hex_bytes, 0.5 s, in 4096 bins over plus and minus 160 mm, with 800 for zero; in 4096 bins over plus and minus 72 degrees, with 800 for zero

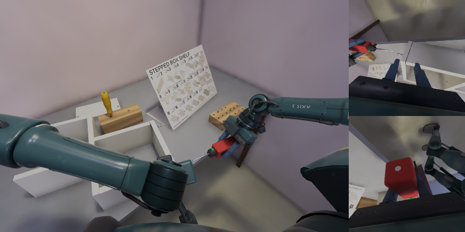R 181 503 372, -48 85 -21, 40 0 -91, 42. L -10 418 228, 2 84 54, -97 16 -20, 40. Base. Head -22 42. Camera 578, 0 67 74, 100 0 0

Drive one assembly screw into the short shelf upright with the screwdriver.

7B27D87F4800800800B5E800800800800800800A37800800800800800
